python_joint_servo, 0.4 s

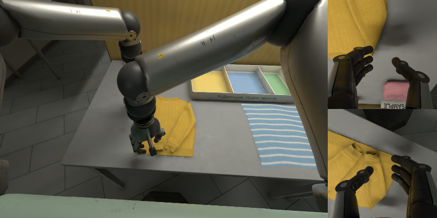R joints 113 -2 -103 115 -68 15 92, 342 71 76, -1 -1 -100, -44 90 0, 38, tips 0 -28 144, 23 27 147, 0 27 146, -23 27 147. L joints 113 22 -119 89 -70 21 65, 587 144 86, 2 0 -100, 0 100 0, 40, tips 0 29 145, 23 -28 147, 0 -28 146, -23 -28 147. Torso joints 659. Base. Head 3 52. Camera 130 5 559, 61 3 -79, 5 -100 0
right.servo_j([1.967, -0.036, -1.803, 2.013, -1.183, 0.264, 1.600])
right.gripper.move(0.038)
right.move_thumb(0.000, -0.028, 0.144)
right.move_index(0.023, 0.027, 0.147)
right.move_middle(0.000, 0.027, 0.146)
right.move_ring(-0.023, 0.027, 0.147)
left.servo_j([1.971, 0.389, -2.081, 1.545, -1.222, 0.359, 1.126])
left.gripper.move(0.040)
left.move_thumb(0.000, 0.029, 0.145)
left.move_index(0.023, -0.028, 0.147)
left.move_middle(0.000, -0.028, 0.146)
left.move_ring(-0.023, -0.028, 0.147)
torso.move(0.659)
base.move(0.000, 0.000, 0.000)
head.move(0.051, 0.907)

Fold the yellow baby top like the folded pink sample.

right.servo_j([1.938, -0.106, -1.774, 1.932, -1.218, 0.268, 1.824])
right.move_thumb(0.000, -0.029, 0.145)
right.move_index(0.023, 0.027, 0.146)
left.move_thumb(0.000, 0.030, 0.145)
left.move_middle(0.000, -0.028, 0.147)
left.move_ring(-0.023, -0.028, 0.146)
